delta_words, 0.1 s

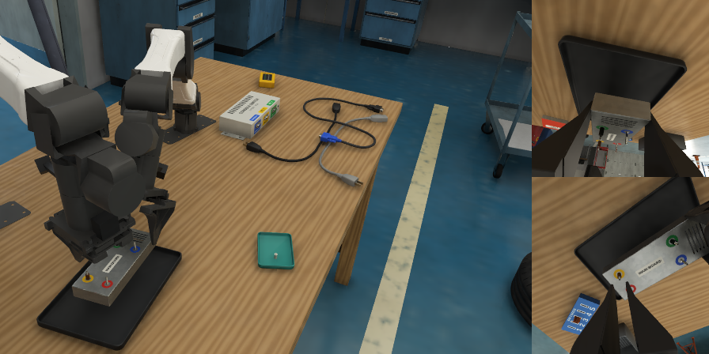R -238 512 561, 5 100 3, 62 -6 79, 15. L -182 567 678, -13 86 -49, 96 -1 -27, 64. Camera 635, 5 53 85, 100 -8 0

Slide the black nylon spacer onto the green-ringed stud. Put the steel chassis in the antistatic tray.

R down 3 near 6 tipnear 1 ccw 2 tipleft 1 close 1 L near 3 tipnear 1 close 10
